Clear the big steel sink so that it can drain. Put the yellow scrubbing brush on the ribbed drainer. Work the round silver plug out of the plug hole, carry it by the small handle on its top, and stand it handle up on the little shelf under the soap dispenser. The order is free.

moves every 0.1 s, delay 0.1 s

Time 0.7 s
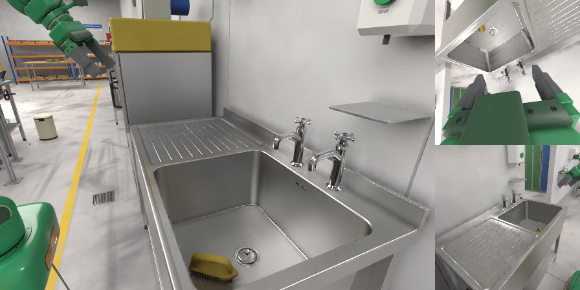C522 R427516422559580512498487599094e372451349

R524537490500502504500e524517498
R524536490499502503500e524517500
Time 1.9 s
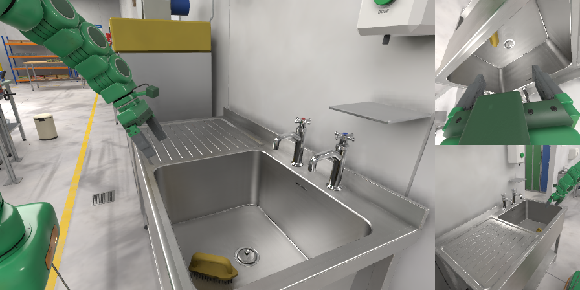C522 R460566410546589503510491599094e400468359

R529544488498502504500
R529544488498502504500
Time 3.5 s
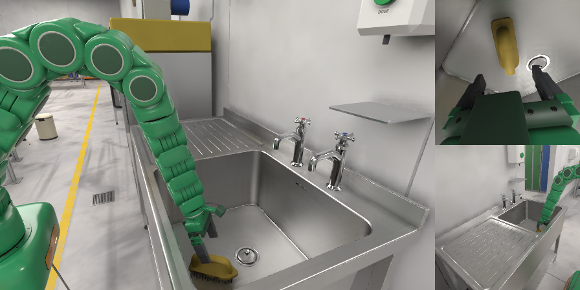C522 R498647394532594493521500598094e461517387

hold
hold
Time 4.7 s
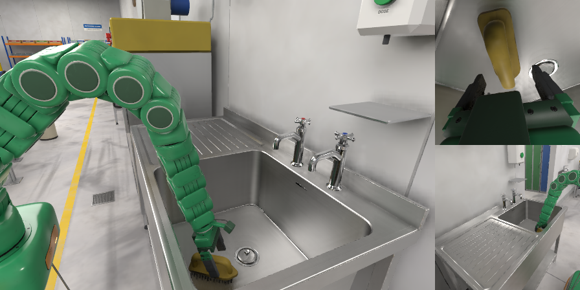C522 R504660394532594492523500597094e470531385

hold
hold
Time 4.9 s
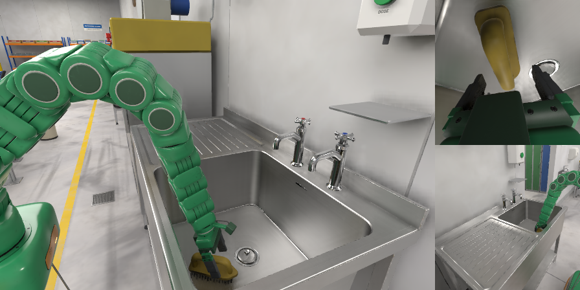C522 R505661394532594492523500597094e470532386

hold
hold
R500500500500500500460
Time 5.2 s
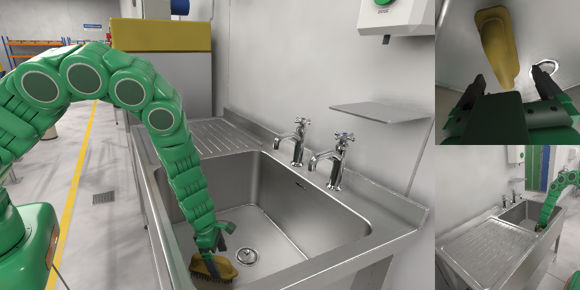C522 R505661394532594492523500597094e470532386

R500500500500500500460
R500500500500500500460
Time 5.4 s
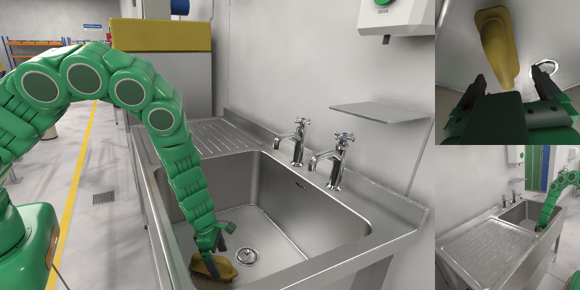C522 R505661394532594493523500597085e470532386

R500499500500500500460
R500499500500500500460
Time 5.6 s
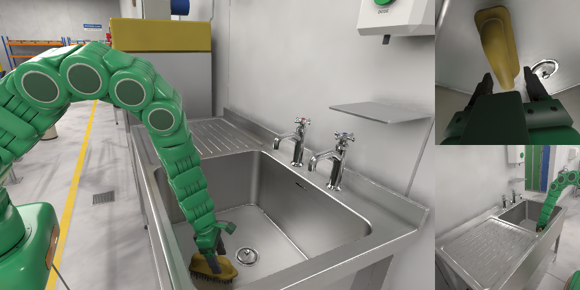C522 R505661394532594493523500597063e470532386

R500500499500500500460
R500500499500500500466
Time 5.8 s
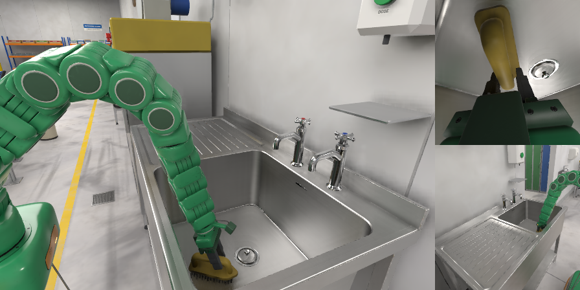C522 R505661394532594493523500597027e470532386

R500500500
R500499501
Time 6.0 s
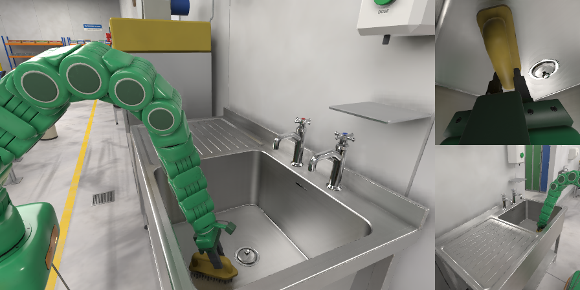C522 R505661394532594492523500597026e470532385

R499491504500499500500
R498481507500498500500
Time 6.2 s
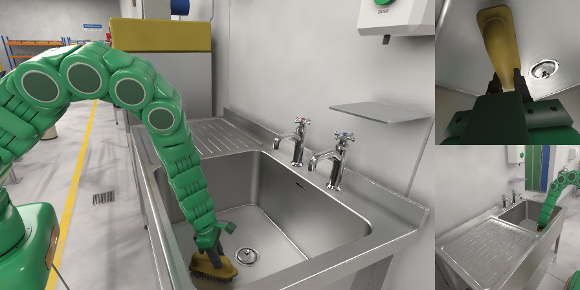C522 R505661394532594492523500597026e470532386

R497469512500497500500e484470525
R496461516500497501500e480464521
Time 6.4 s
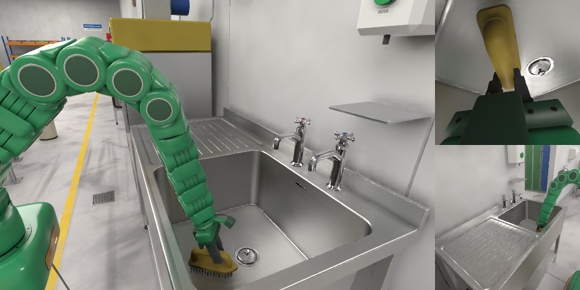C522 R504655396533594493521500598026e468528388

R496456518500497501500e480463502
R496453520500496500500e482465482
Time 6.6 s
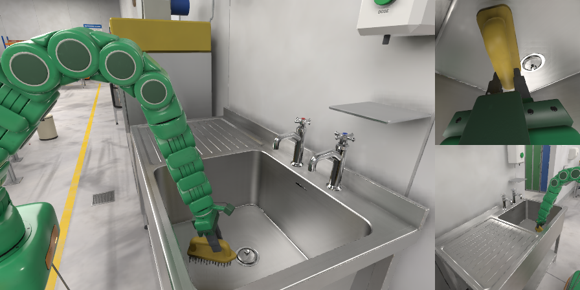C522 R504646400532594494519500598026e464520394

R494451522500495500500e481468475
R494450523500495501500e480470478
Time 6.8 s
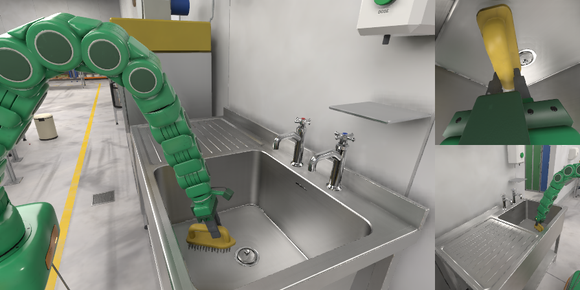C522 R503636404533594495515500599026e460513390

R493451524500495501500e480473483
R493450526500495500500e480475488
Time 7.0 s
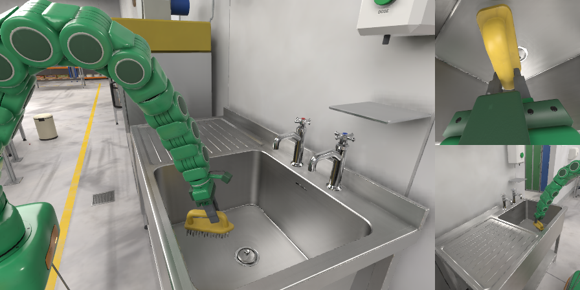C522 R502628407533594495513501599026e455506385

R492452528500496500500
R492453530500496501500
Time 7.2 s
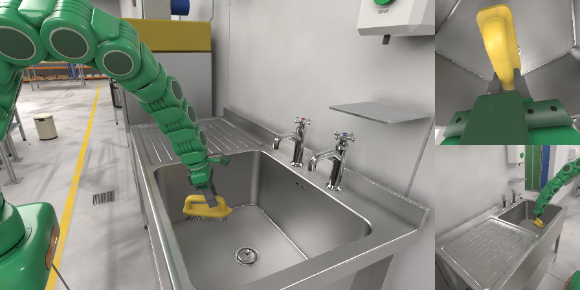C522 R500614414533594497508500600026e451500383

R492456532500495501500
R492457533500495500500
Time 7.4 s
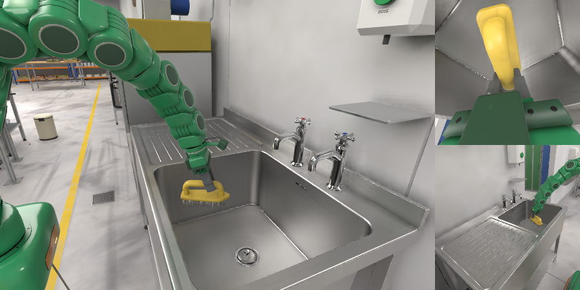C522 R498604421532595498505500600026e447495382

R491459536500496499500
R490462539500496500500
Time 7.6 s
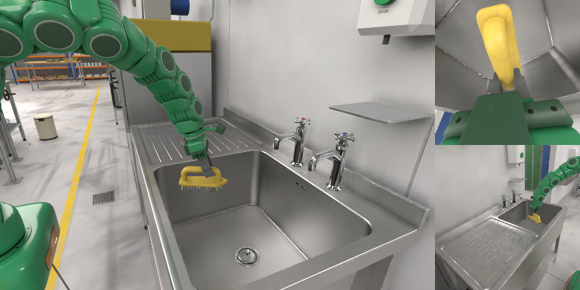C522 R496595428532595499502500600026e443491384

R490466541500496500500
R489469545500495500500
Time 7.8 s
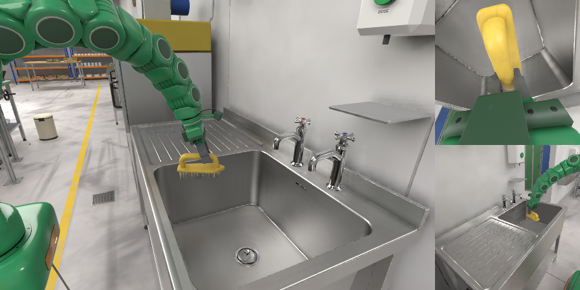C522 R494587437532595500499500600026e440487389

R488474548500495499500
R488479550501496499500
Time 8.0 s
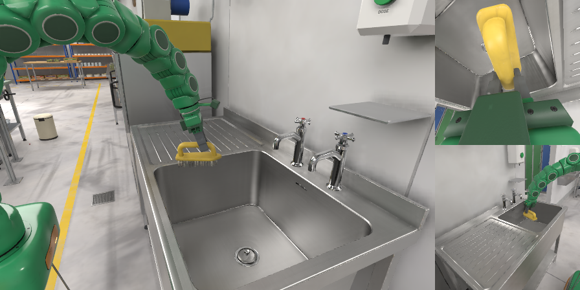C522 R491580447532595501495501600026e438484395

R486487552501496500500e491499538
R486492553500496500500
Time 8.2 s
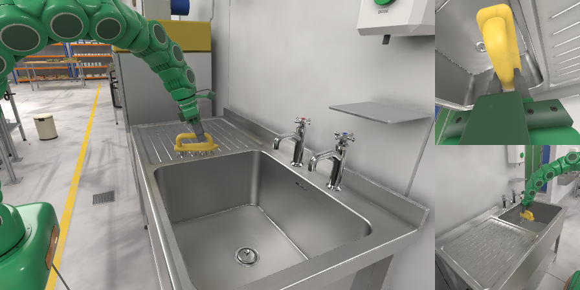C522 R489576458532595502492500600026e435482403

R486497553500495499500
R487499554500495499500
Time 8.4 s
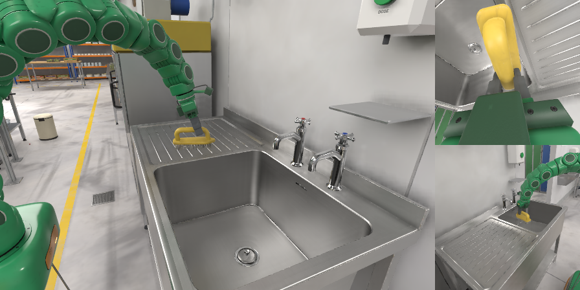C522 R486575467532595503490500599026e433483412

R486499554501495500500
R486501554501496500500
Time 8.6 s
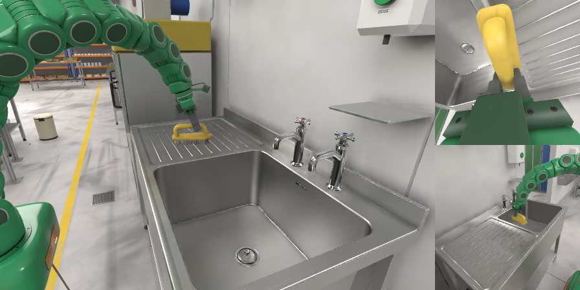C522 R483575479532595504486501599026e431484422

R487505552501496499500
R487511551500495499500
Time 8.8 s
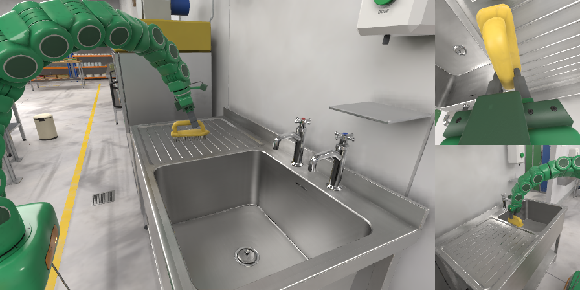C522 R480575491531595505483500599026e428485433

R490518542500496499500
R493524531501497499500
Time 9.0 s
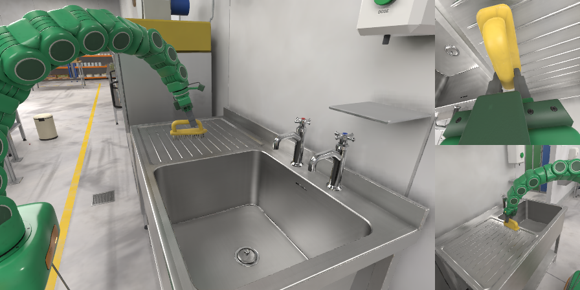C522 R477577502532595506480501598026e424488443

R496524519501497499500
R499521509
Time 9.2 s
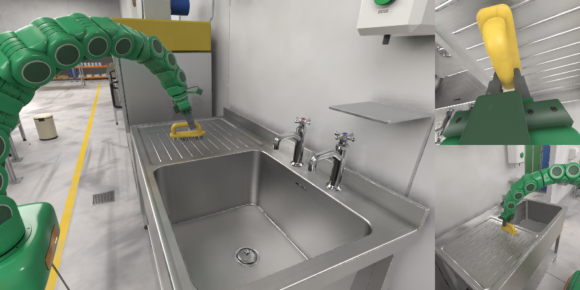C522 R475583509532594507477501597026e423493450

R500513502501499500500
hold
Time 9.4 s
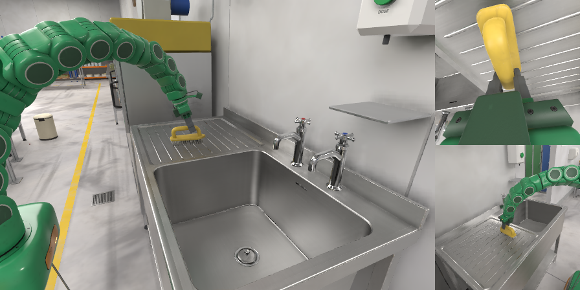C522 R475588512532594507476501597026e423495453

hold
hold
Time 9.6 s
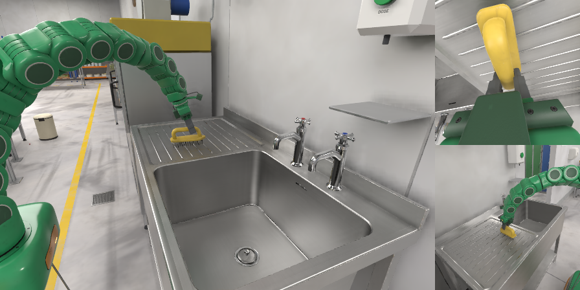C522 R475589512532594508475500597026e423496452

R500500500
R500502500
R500504500
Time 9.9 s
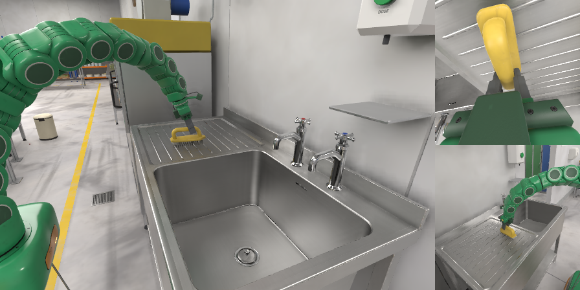C522 R475589512532594508475500597026e423496452

R500504500
R500505500
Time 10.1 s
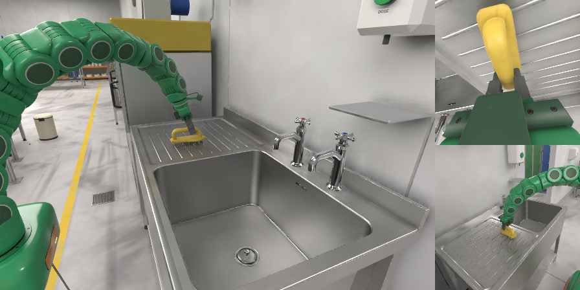C522 R475589512532594508475500597026e423497453

R500505499e501506499
R500505499
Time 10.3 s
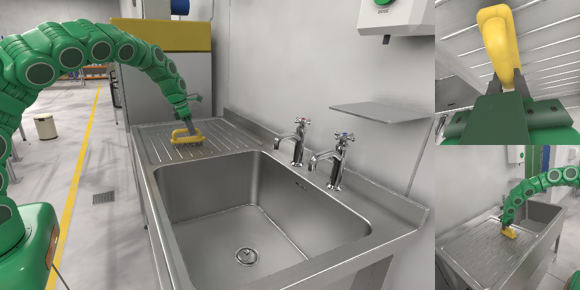C522 R475590512532594508475500597026e424497453

R500499500
hold
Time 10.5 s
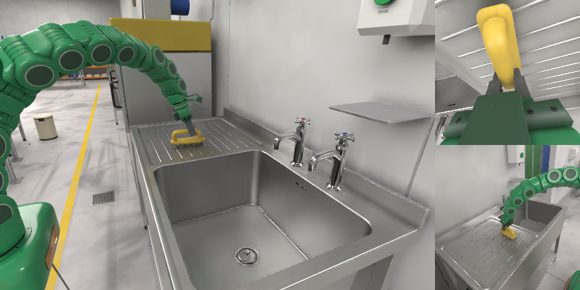C522 R475591512532594508475500597026e424498452

hold
hold
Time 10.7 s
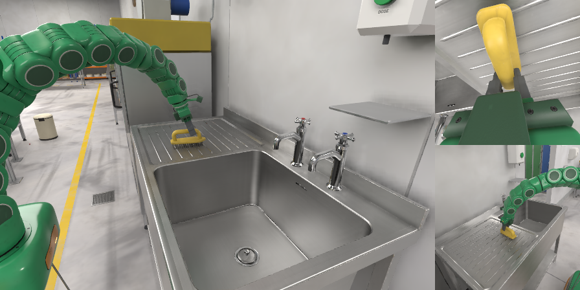C522 R475591512532594508475500597026e424498452

hold
hold
R500500500500500500530
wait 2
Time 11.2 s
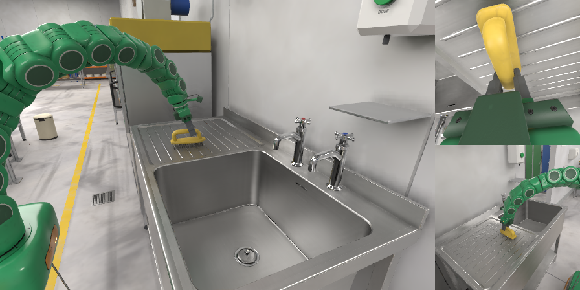C522 R475591512532594508475500597031e424498452

hold
R500498500
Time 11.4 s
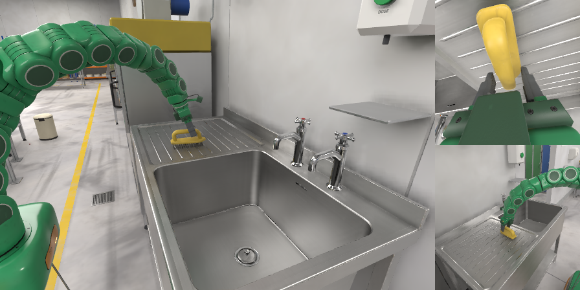C522 R475591512532594508475500597056e424498452

R498485498
R497468495
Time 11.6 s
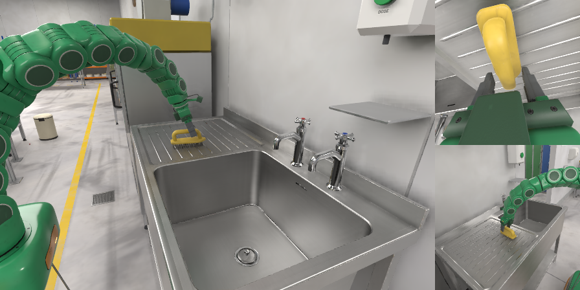C522 R475591512532594508475500597056e424498452

R500459488501504500500
R504461480501508500500
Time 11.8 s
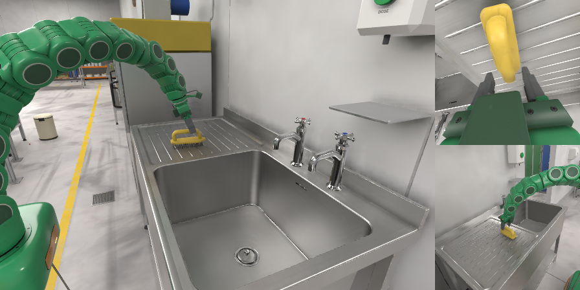C522 R474585511532594509475500597056e423494450

R509474475503514500500
R514487474505520499500
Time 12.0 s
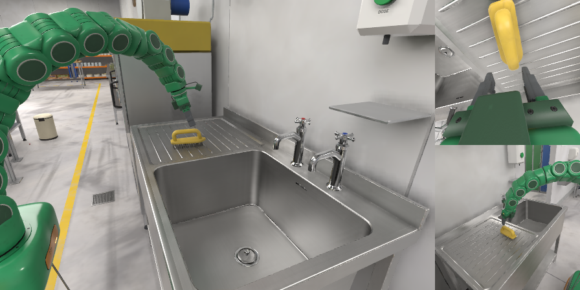C522 R475576506533594508481499598056e422488446

R517497472506523499500
R516502472506523499500
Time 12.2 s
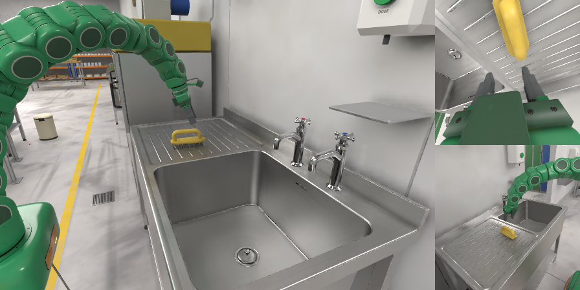C522 R477573502534594507491496599056e423486441

R517504472507523499500
R518504471507524499500
